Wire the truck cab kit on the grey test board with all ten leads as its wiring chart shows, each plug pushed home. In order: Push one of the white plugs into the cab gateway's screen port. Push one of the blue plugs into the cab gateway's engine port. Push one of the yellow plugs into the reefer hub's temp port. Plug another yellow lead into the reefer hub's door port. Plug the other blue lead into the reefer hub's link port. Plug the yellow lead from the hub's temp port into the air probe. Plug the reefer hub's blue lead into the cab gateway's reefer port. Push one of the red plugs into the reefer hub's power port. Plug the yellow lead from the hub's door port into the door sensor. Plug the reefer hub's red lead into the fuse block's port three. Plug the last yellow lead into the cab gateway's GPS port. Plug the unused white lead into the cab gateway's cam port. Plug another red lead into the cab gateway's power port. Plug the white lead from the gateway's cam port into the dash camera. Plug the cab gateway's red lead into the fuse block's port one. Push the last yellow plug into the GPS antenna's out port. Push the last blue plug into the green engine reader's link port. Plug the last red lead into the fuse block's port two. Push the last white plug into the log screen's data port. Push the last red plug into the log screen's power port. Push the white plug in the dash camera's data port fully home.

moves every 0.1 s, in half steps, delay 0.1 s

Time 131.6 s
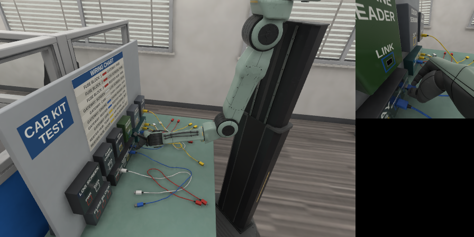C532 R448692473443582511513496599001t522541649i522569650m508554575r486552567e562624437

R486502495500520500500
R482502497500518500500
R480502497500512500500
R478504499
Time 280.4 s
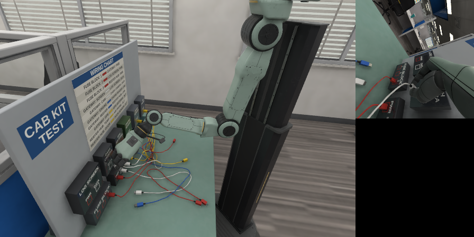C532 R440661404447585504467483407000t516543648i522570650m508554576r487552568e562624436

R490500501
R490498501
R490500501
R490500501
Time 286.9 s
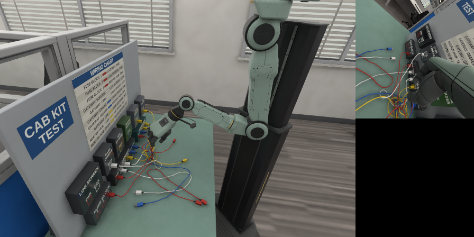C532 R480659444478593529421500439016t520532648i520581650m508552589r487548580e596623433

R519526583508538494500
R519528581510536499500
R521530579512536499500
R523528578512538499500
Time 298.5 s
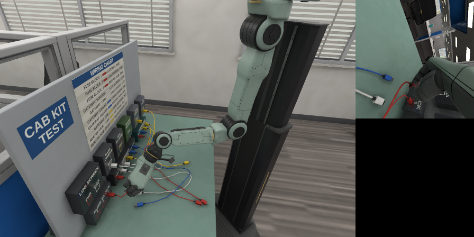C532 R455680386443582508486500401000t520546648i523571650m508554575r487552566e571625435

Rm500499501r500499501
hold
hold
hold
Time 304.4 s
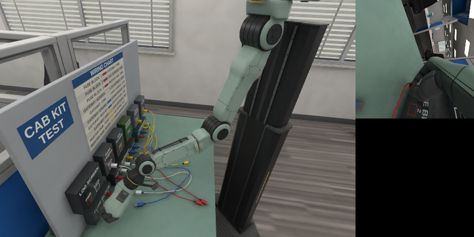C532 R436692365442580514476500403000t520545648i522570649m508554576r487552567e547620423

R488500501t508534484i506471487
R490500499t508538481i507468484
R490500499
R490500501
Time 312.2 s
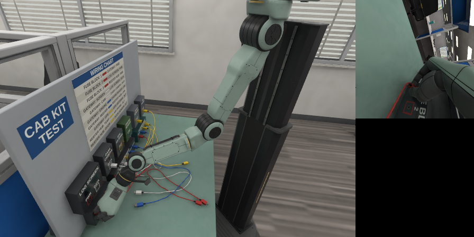C532 R430692365443582508486500401000t520544648i522568650m508554576r487551568e539617422

hold
hold
Rt505537483m500500499r500501499
hold
R502500498
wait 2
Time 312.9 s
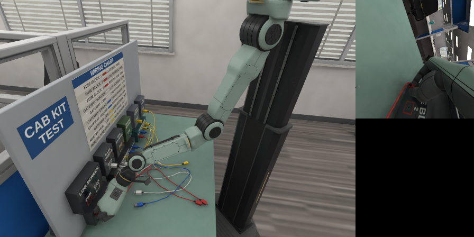C532 R430692365443582508486500401000t520543648i522568650m508554575r487552567e540617422

Rt503520493i503482493
Rt501500500i500499500
Rt500499500i500501500
hold
Rt500500499i500501499
hold
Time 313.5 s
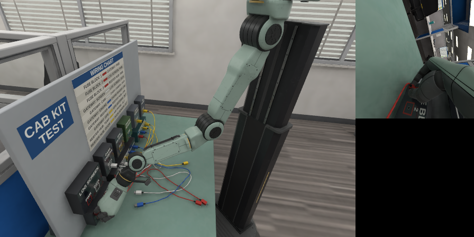C532 R430692365443582508486500401002t520540649i522570650m508554575r487552567e540617422

Rt500496500i499505500m500500501r500500501
Rt500492500i498509501m500500502r500498506
Rt500491500m500499509
Rt500495500m500499506r500499506
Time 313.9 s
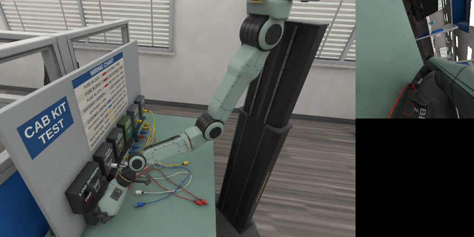C532 R431692365443582508486500401011t520535649i521577650m508554577r487550571e540617422

Rt500499500m500499509r500499506
Rm500500506r500499506
R504490500m500500506
R512474499
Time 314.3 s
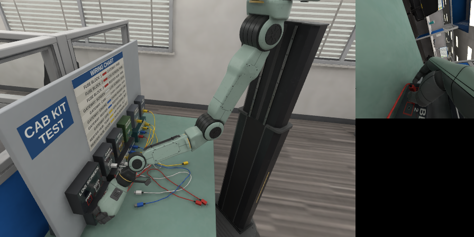C532 R431692365443582508486500401015t520532648i520580650m508552587r487549578e540617422

R524460497
R538454496
R542456495
R539462492r500500501
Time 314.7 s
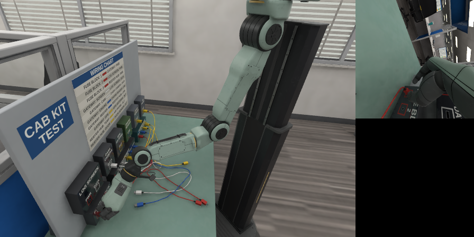C532 R437683364443582508486500401015t520532648i520580650m508552589r487549579e547620424

R526474496
R510490499
hold
hold
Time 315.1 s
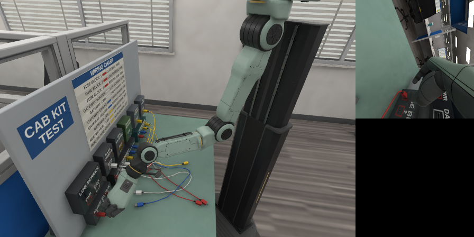C532 R442678363443582508486500401015t520532648i520580650m508552589r487549580e553622425

hold
hold
B497500500
B488500500
B476500500
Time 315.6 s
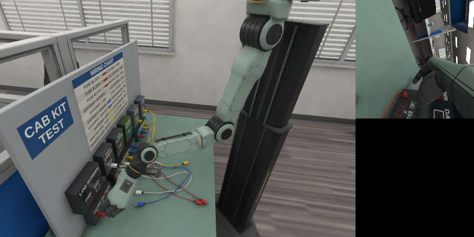C532 R442678364443582508486500401015t520532648i520580650m508552589r487549580e553622426

B465500500
B456500500
B449500501
B447500501
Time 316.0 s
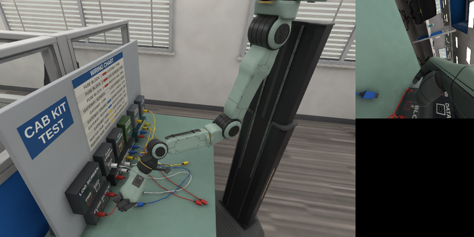C532 R454678371443582509486500401015t520532648i520580650m508552589r487549580e565622433

B448500500
B452500500
B459500500
B469500500
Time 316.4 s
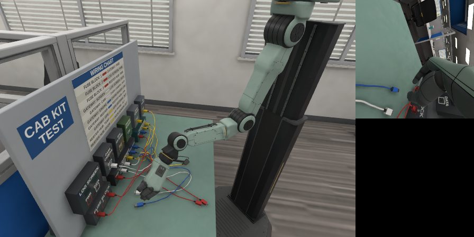C532 R474678384443582508486500401015t520532648i520580650m508552589r487549580e584622446

B480500500
hold
hold
hold
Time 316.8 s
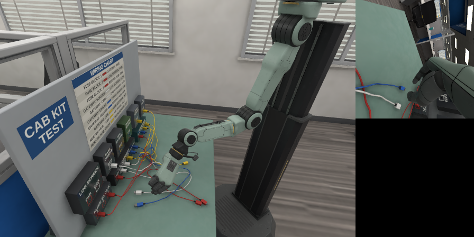C532 R482678389442581508486500401015t520532648i520580650m508552589r487549580e592622451

hold
hold
hold
hold
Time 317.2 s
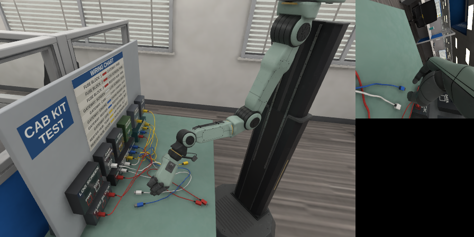C532 R481678389443582508486500401015t520532648i520580650m508552589r487549580e592622451

hold
R512502527500514494500t500499500i500501499
R531500554499530490500
R538498564499536490500i500501500
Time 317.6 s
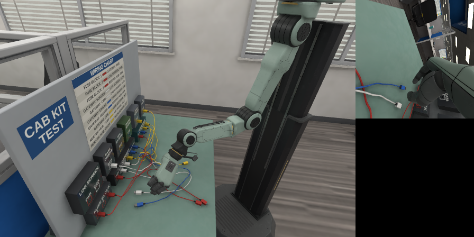C532 R482679391445583511481501402015t520532648i520580650m508552589r487549580e594622452

R536496564500536492500
R534498562500536492500
R532498560500536492500
R532498560500536492500
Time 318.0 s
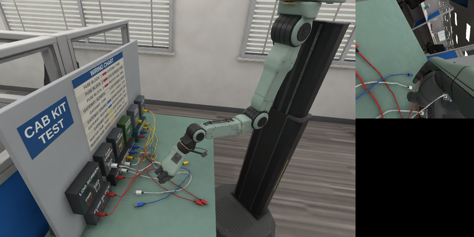C532 R491678406456586523456502410016t520531648i521581650m508552589r487549580e604624457

R534498560500536492500
R534498560500536492500
R534498560502536492500
R535500558502536494500
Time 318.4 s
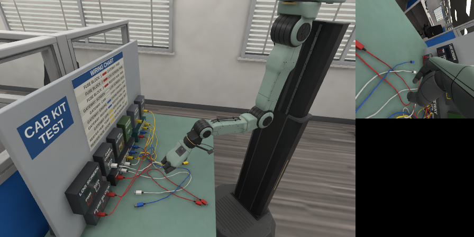C532 R499678419469589533434504425016t520531648i521581650m508552589r487549580e613625460

R535500556502536494500
R535500556504536494500
R533500556504536494500
R535500556504536494500
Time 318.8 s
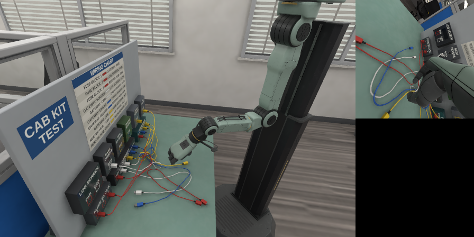C532 R508678433483590541416508446016t520531648i521581650m508552589r487549580e619625463

R535500554504536496500
R533500554504538496500
R533500554504538496500
R533500552504536498500
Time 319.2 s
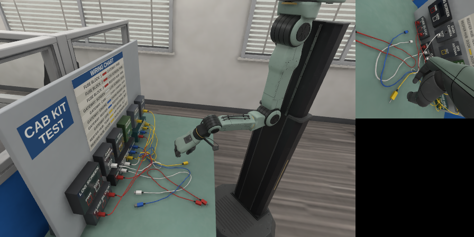C532 R516678445498589545405512472016t520531648i521581650m508552589r487549580e624625465

R535500552504536498500
R535500552504536498500
R533500552504536498500
R533500550506536498500
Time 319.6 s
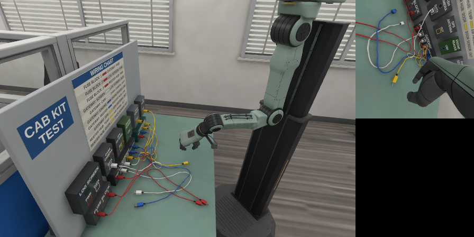C532 R524678457512589545401513499016t520531648i521581650m508552589r487549580e628625466

R535500550506536498500
R535502550506536498500
R535502550506536498500
R535502548506536498500
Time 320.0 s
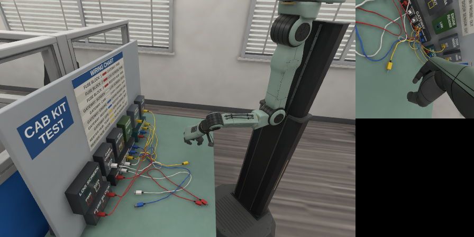C532 R531678467523587543404514524016t520531648i521581650m508552589r487549580e630624466

R535502546506536498500
R535504548506536498500
R533504548506534498500
R533504548508534498500
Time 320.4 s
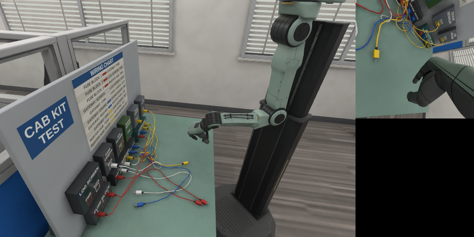C532 R541678479536586537416513553016t520531648i521581650m508552589r487549580e631624466

R535506546508536498500
R533506546508536498500
R531504548508536498500
R531506546506536500500
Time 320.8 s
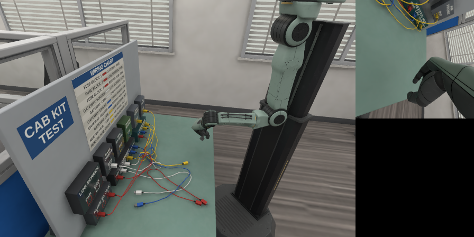C532 R549679489546584530434510574016t520531648i521581650m508552589r487549580e631624464

R533506546508534500500
R533506546508534498500
R533506544508534498500
R532506540508532500500
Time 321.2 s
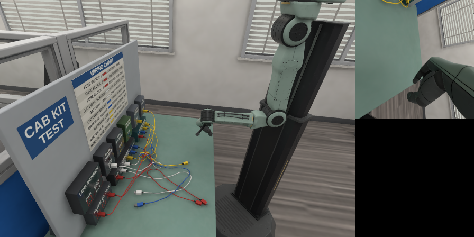C532 R557681499553583520456506590016t520531648i521581650m508552589r487549580e629624462

R528506536508528500500
R524504530506522500500
R519502523504518500500
R511502513504510500500
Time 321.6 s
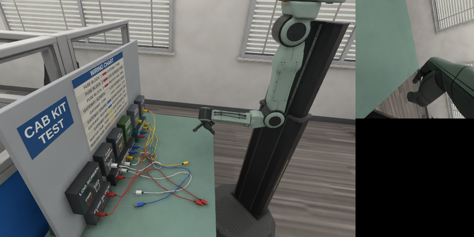C532 R564682507556582512477501597016t520531648i521581650m508552589r487549580e627625460

hold
hold
R498498500500500498500
hold
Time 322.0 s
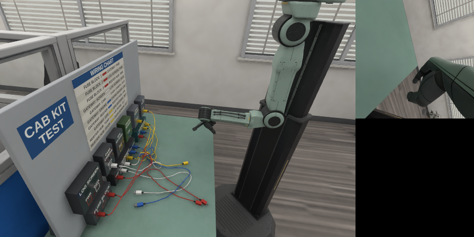C532 R565682508556582511482500598016t520531648i521581650m508552589r487549580e627625460

R500500500
hold
hold
B501500503
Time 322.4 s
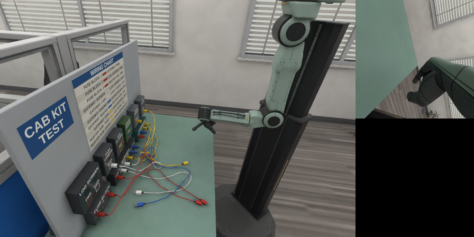C532 R565682508557582511482500598016t520531648i521581650m508552589r487549580e626625460

B504500511
B509500523
B513500534
B516501544
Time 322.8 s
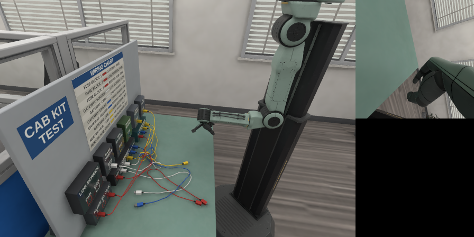C532 R561682504556582513477500597016t520531648i521581650m508552589r487549580e625625459

B519501552
B522501555
R500500498 B523501558
B522501559
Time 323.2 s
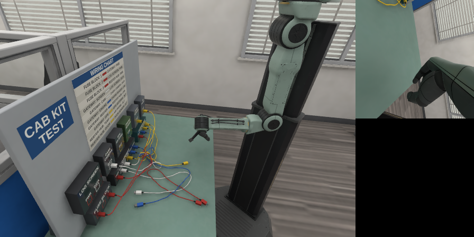C532 R551682489554582521464500593016t520531648i521581650m508552589r487549580e621625453

B521501557
B520501552
B517501545
B514501535
